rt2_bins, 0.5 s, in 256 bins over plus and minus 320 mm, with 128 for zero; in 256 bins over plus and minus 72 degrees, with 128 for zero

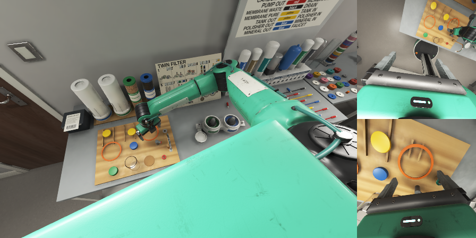R 512 -42 63, 9 0 -100, 31 -95 3, 110. L 403 299 549, 0 0 -100, 0 -100 0, 110. Base. Head -25 57. Camera 119 -29 749, 49 -24 -84, -43 -90 0

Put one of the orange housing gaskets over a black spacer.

0 129 127 126 128 128 128 0 128 128 128 128 128 128 0 128 128 128 128 128
